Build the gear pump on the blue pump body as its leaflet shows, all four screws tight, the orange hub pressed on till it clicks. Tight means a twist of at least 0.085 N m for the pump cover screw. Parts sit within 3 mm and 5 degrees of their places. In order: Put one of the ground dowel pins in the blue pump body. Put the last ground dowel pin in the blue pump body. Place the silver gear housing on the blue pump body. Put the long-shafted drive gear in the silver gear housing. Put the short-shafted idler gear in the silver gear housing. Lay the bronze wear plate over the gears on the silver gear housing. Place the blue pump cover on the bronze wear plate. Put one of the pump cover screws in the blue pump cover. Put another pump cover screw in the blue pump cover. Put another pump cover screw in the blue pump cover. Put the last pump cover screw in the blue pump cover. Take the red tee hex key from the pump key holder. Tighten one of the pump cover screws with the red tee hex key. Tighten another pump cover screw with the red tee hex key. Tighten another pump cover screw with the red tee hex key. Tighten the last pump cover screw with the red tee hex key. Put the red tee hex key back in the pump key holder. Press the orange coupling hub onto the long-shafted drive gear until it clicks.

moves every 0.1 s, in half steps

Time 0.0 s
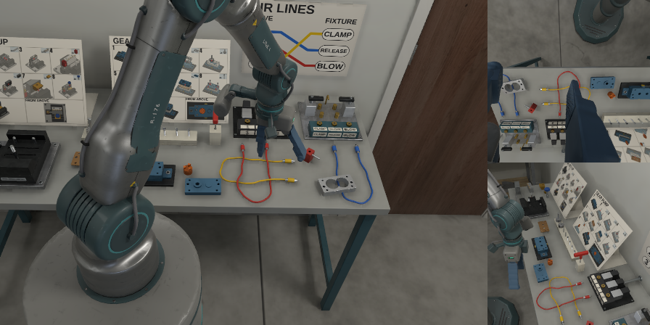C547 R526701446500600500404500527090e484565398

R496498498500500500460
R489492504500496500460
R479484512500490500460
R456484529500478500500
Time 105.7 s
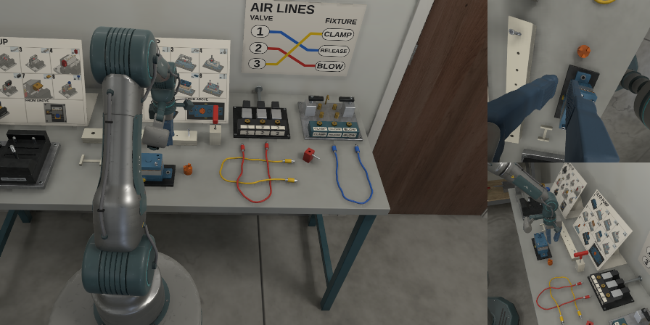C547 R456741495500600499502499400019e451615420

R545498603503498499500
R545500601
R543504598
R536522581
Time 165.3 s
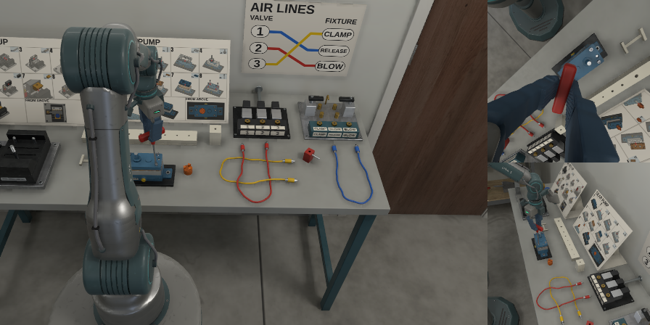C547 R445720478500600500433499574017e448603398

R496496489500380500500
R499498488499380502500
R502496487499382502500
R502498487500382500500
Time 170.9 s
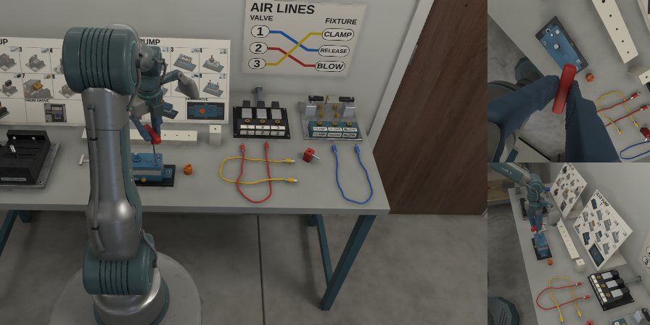C547 R448720477500600500572500569017e449603398

R495498502501382503500
R493496501501382503500
R492496498502382501500
R491498496500380500500
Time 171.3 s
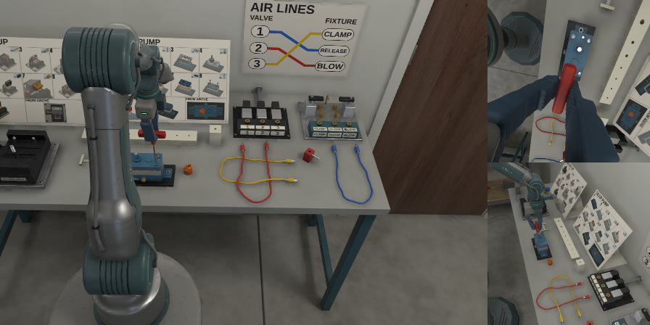C547 R447720478500600500504500600017e448603398

R492498494499380502500
R493498492499382502500
R494496490499382502500
R496496489500380500500
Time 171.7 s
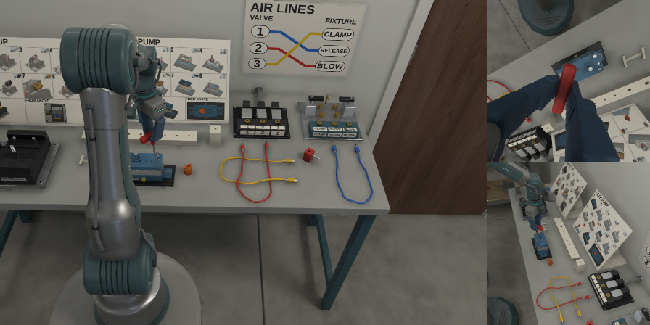C547 R445720477500600500418500557017e448603398

R498498490499380502500
R501498489499382502500
R502498487499382502500
R504496488500380500500
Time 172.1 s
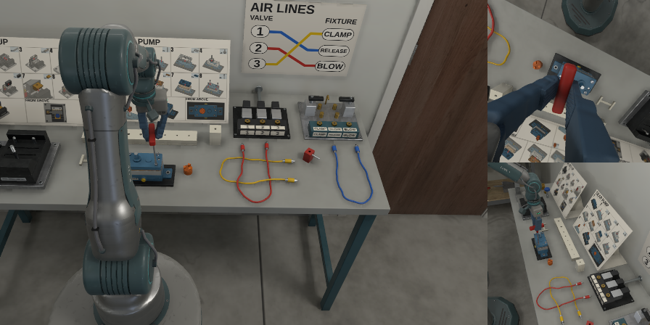C547 R444720475499600500404499473017e448602397

R505496489500380500500
R509498491500382500500
R510498494500382500500
R509498496500380500500
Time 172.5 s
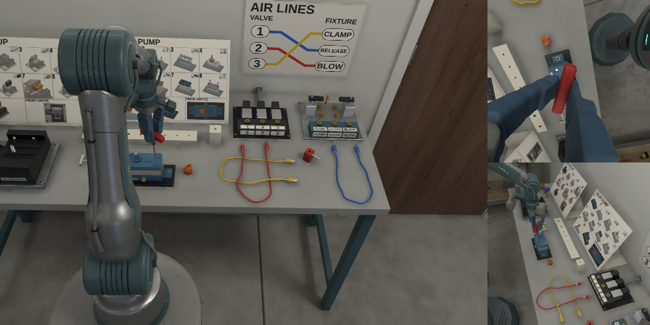C547 R446720474500600500460500408017e448602396

R509498496500380500500
R510498498500382500500
R509496500500386500500
R508496502501406498500
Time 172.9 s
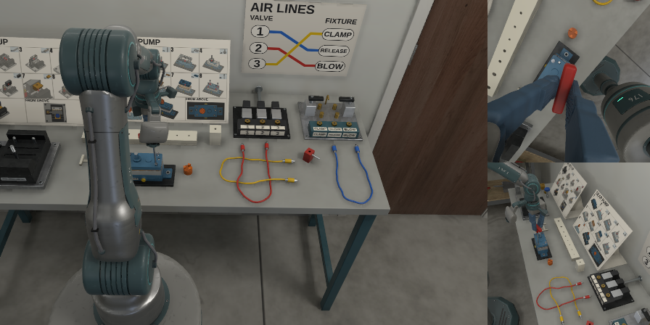C547 R448720474500600499545500411017e449602396

R506498501501430498500
R503500499500462500500
R501502498
R501502498
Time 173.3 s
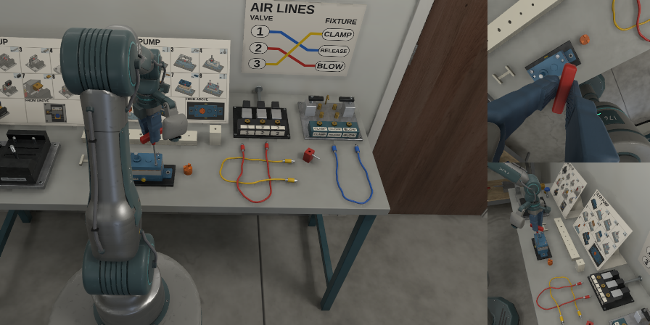C547 R448720474500600500572499430017e449602396

R502504496
R502502496502498501500
hold
hold
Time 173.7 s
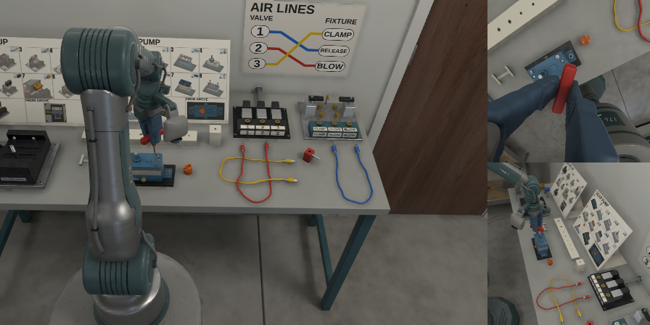C547 R448721474500600500572500431017e449602396

hold
R497498496498524499500
R496498496500554500500
R494498495500584500500
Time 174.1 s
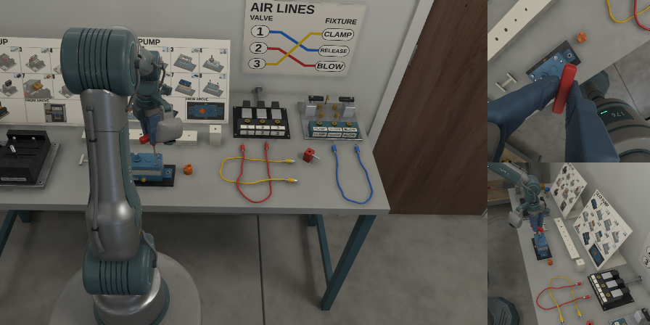C547 R448721474501600500558499418017e449602396

R494498495500606500500
R493498496499616502500
R492498498499618502500
R491498500500618500500
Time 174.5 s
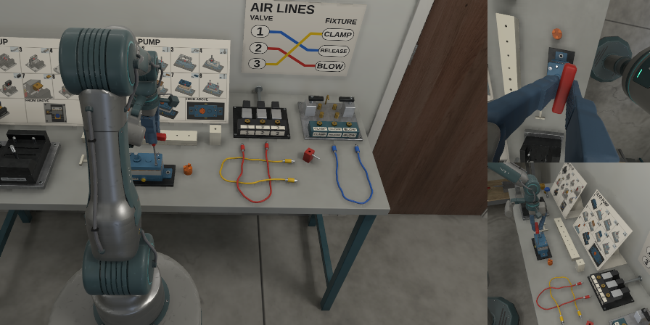C547 R446721474500600499479499402017e448602397

R493498501500620500500
R495498502502620501500
R496498504502620501500
R497498505500618500500
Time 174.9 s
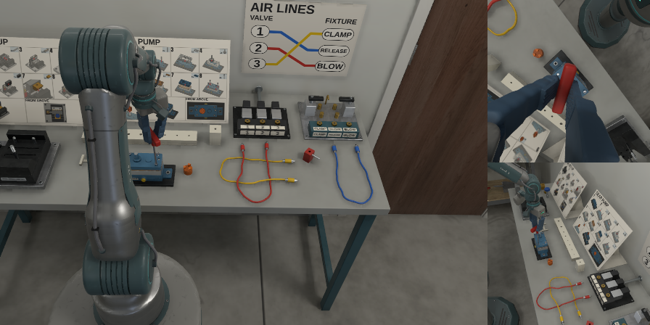C547 R445721475500600499411500455017e448602397

R499498506500618500500
R502498505500620500500
R502498505502620501500
R504498504501618498500
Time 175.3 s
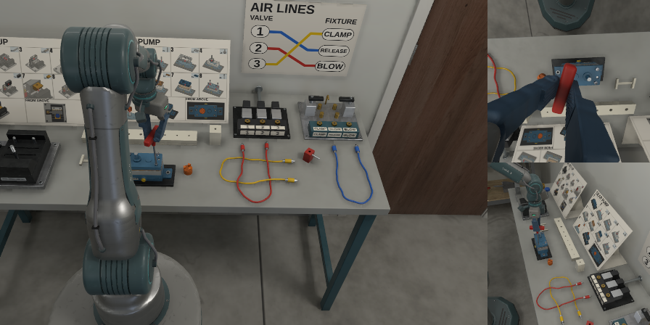C547 R445721477499600499409500540017e448603399

R504498504501618498500
R507498504500620500500
R509498500500620500500
R510498498500620500500
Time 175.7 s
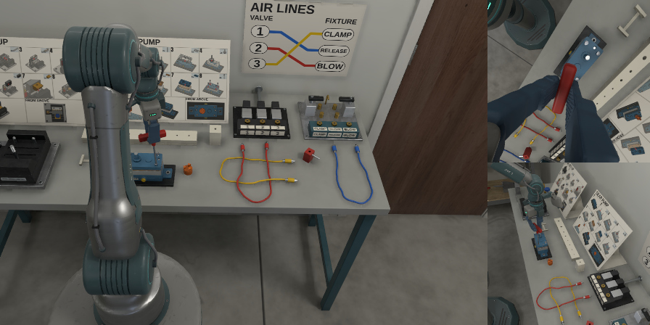C547 R446721478499600500473500596017e448603399

R508498497500620500500
R509498496500618500500
R507498495498618499500
R506498492498620499500
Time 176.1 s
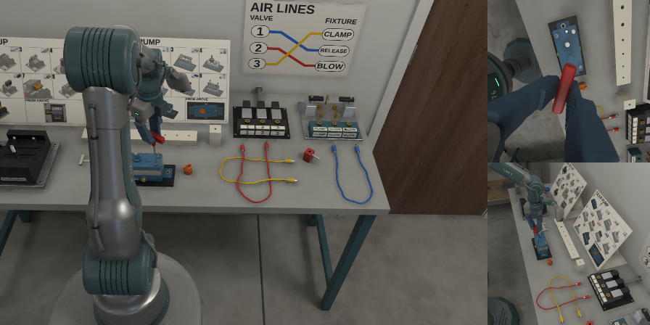C547 R448721478500600500558500582017e449603399

R504498491500616500500
R504498491500594500500
R502496492500568500500
R500492496498536499500
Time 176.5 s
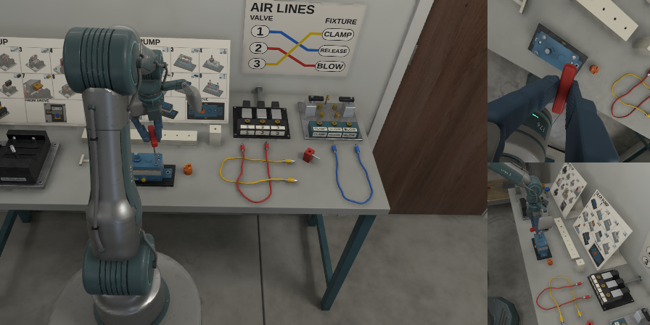C547 R449722476500600501597500525017e449603398

R499488497500508500500
R500488500499476502500
R500494500499450502500
R498498504500418500500
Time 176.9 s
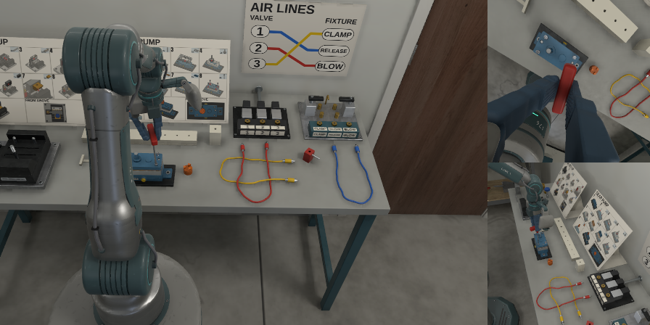C547 R449720477500600500593500537017e449603398

R496498504502394501500
R494496504502384501500
R492496503502382501500
R491498500502382501500
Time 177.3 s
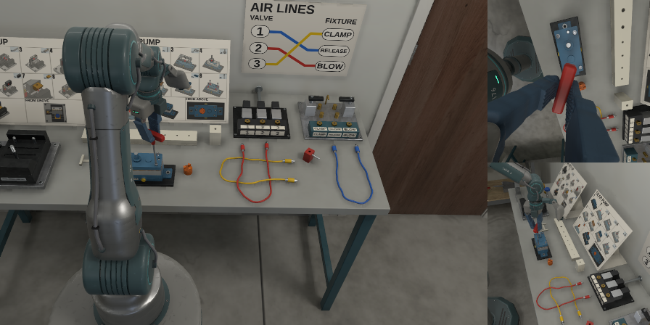C547 R448720478500600500545500589017e449603399

R492498498500382500500
R493496496500382500500
R492496494499382502500
R493498492499382502500
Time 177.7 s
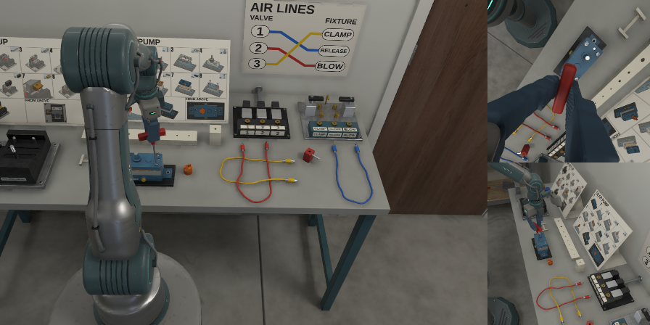C547 R445720478500600500450500587017e448603398

R496498491499380502500
R496498489499380502500
R497496487499382502500
R499496488500382500500
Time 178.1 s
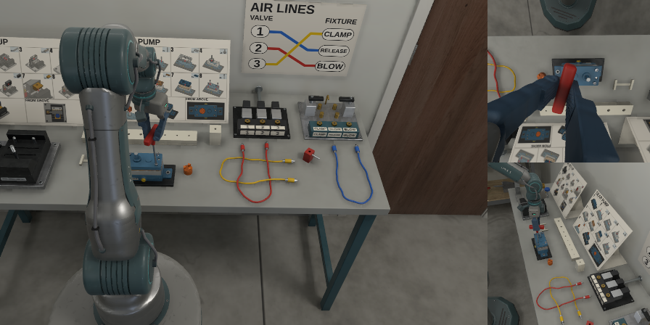C547 R444720476500600500401500517017e448602397

R504498488500380500500
R505498489499380502500
R507496490499382502500
R506496492500382500500
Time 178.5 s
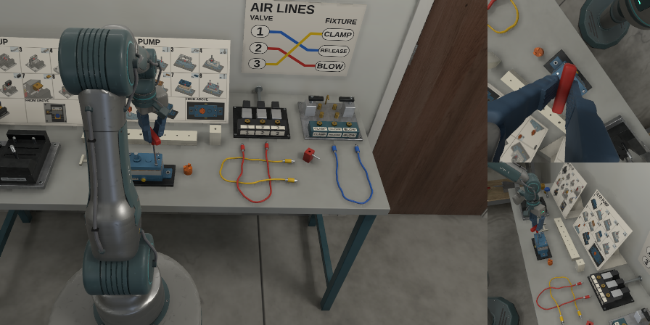C547 R445720474499600499425499434017e448602396

R508498493500380500500
R510498494500380500500
R511498496500380500500
R510498498500382500500
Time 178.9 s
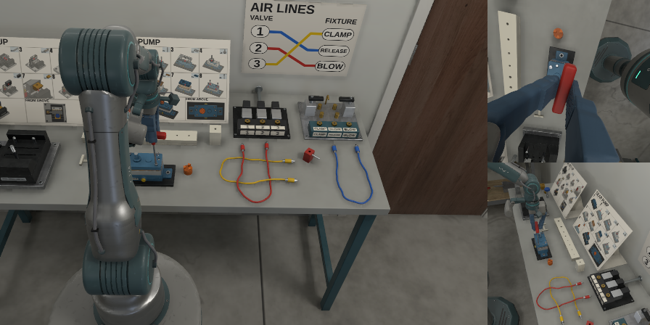C547 R447720474500600499493499400017e448602396

R509498500500386500500
R508498502501406498500
R506496501501432498500
R503498499500462500500
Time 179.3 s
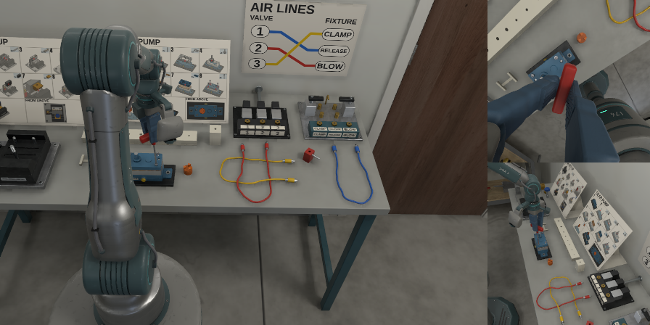C547 R448720474501600499567499426017e449602396

R501502498
R501504498502498501500
R501504498
hold
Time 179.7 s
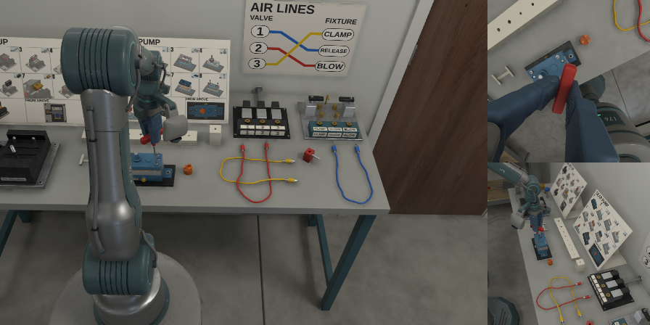C547 R448721474500600500572500430017e449602397

R499500497500500500500
R499498497
hold
R502496496500504500500
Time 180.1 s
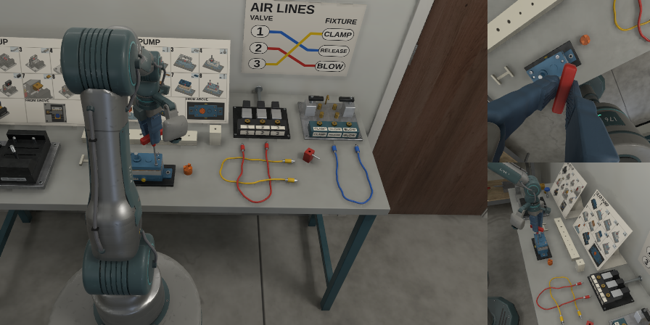C547 R448722474501600500572499430017e449602397

R500496496500522500500
R498496495500546500500
R496498496500576500500
R494498495500600500500
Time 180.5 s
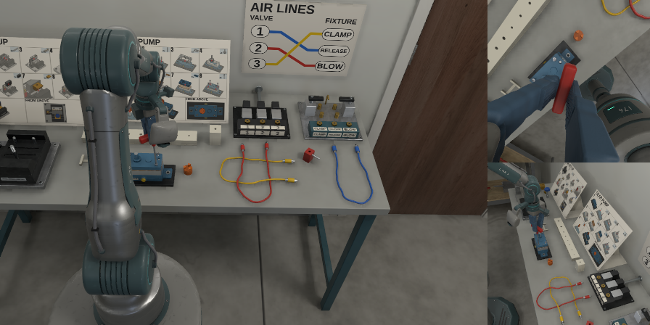C547 R448721474501600500545500411017e449602396

R493498496500610500500
R493498496500612500500
R494498499500612500500
R493498501502612501500
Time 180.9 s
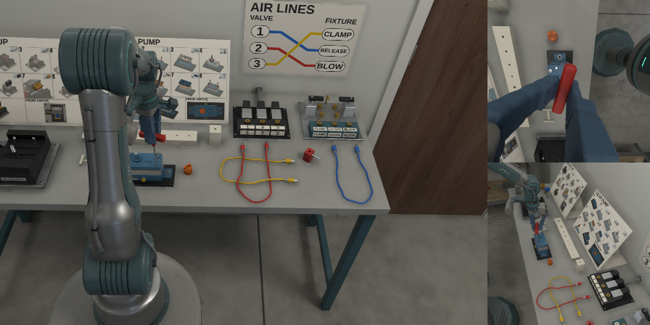C547 R446722474501600499465500406017e448602397

R495498502502612501500
R495498502500610500500
R496498504500610500500
R497498505500612500500
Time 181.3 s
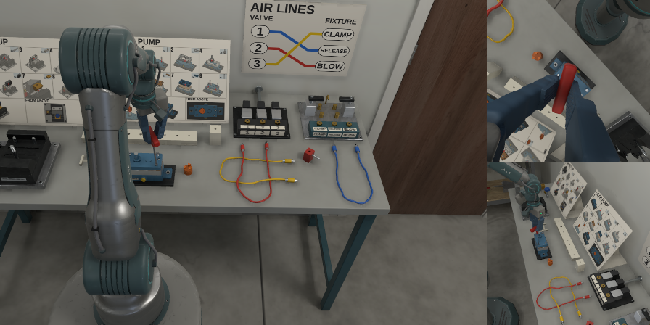C547 R445722475500600499407500462017e448602398

R500498504502612501500
R502498505502612501500
R504498506500612500500
R504498504500612500500
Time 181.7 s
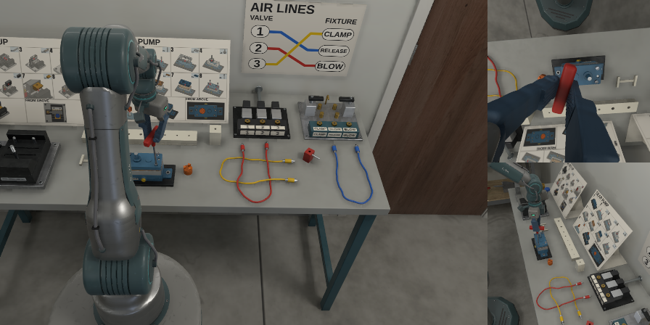C547 R445722477500600499410500543017e448603399

R505498503501612498500
R506498501501612498500
R508498502500612500500
R509498500500612500500
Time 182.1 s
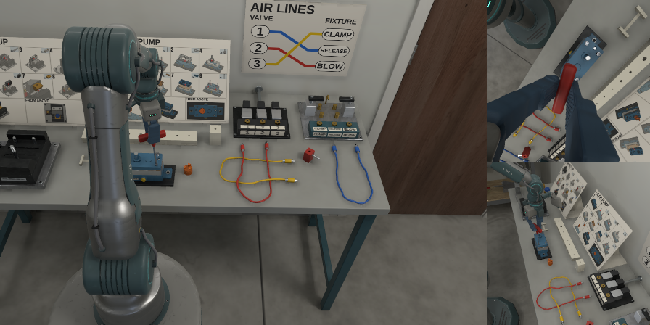C547 R446722478500600500472500596017e448603399

R508498497500610500500
R509498496500610500500
R507498495500612500500
R507498495498610499500
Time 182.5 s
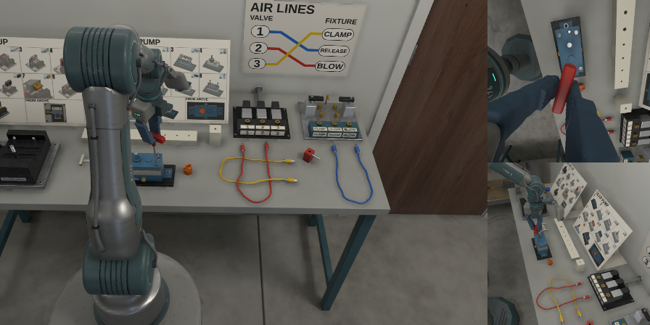C547 R448722478500600501551500586017e449603399

R505498494498590499500
R504498493500564500500
R503498495500536500500
hold
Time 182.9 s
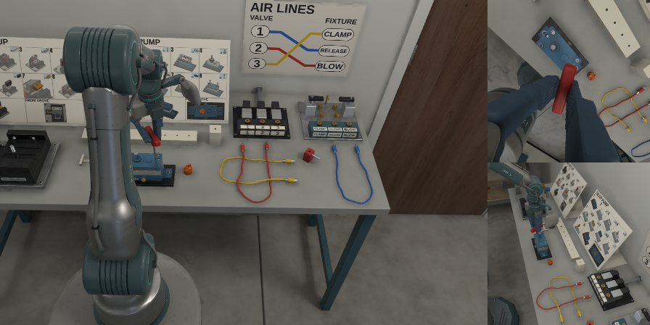C547 R449722477500600501586499552017e449603398

hold
hold
hold
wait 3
R501492498500494500500
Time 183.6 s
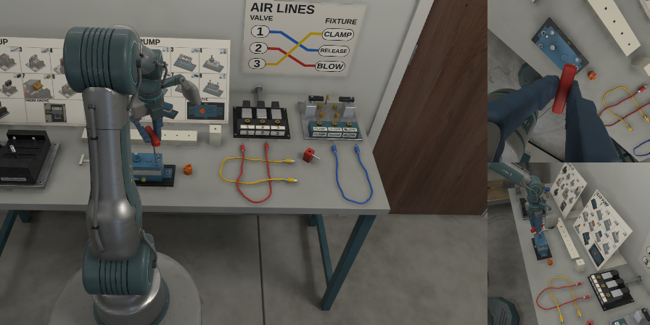C547 R449722477500600500586500551017e449603399

R501486498500484500500
R500484500500466500500
R498486499500448500500
R495492502500420500500
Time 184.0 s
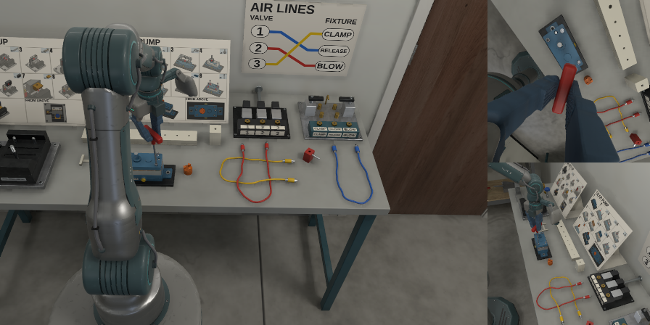C547 R448720477500600500566500575017e449603398

R489492504500398500500
R483492503499388502500
R478490500501384503500
R473492495501384503500
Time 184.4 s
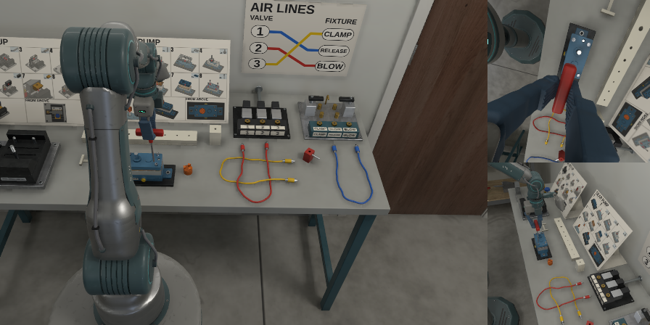C547 R445718478500600500499500600017e448603398

R470494494502386501500
R470498494500386500500
R468498493499384502500
R467498490499384502500
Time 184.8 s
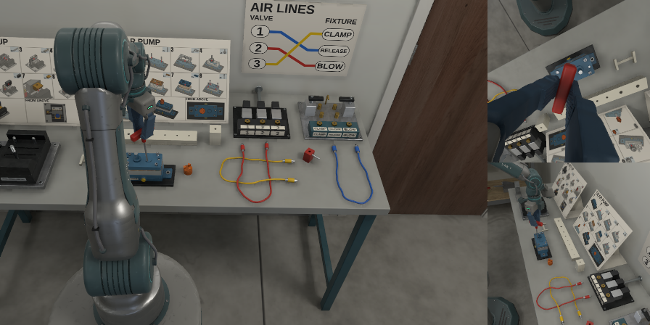C547 R437718477500600500417500556017e446603398

R468496488499384502500
R469496487499384502500
R471496487499384502500
R474498489499386502500
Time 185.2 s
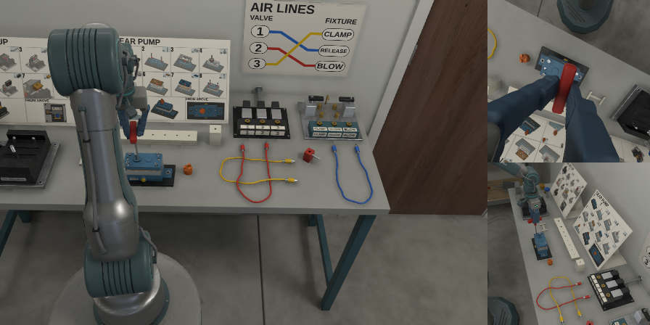C547 R430718475500600500404500473017e443602396

R477498488499386502500
R481498488500384500500
R485496490500384500500
R488498492500384500500
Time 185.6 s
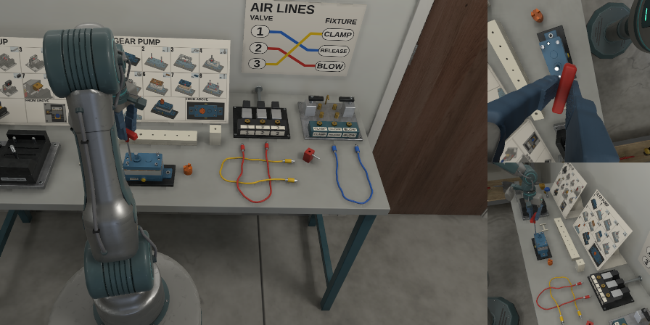C547 R426718474500600500457500410017e442602396

R492500494499386502500
R498502495499386502500
R504502497500388500500
R505500498501408498500
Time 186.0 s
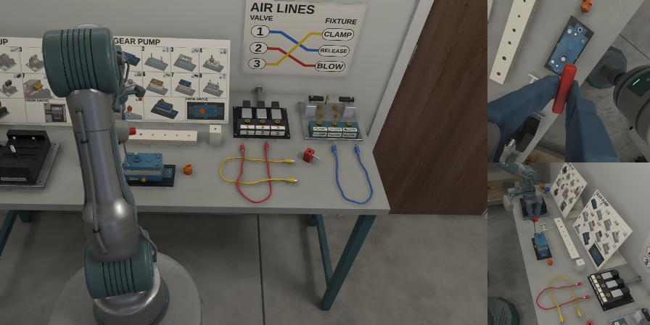C547 R426719473500600499538499407017e442602396

R505498498501434498500
R504498497500464500500
hold
hold
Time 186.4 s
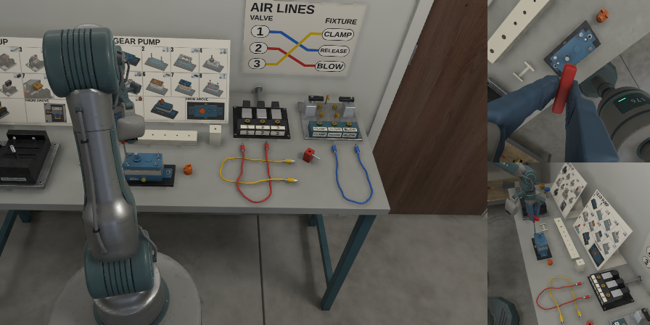C547 R426719473501600499558499418017e442602396

R501496498502500501500
hold
hold
R502500496
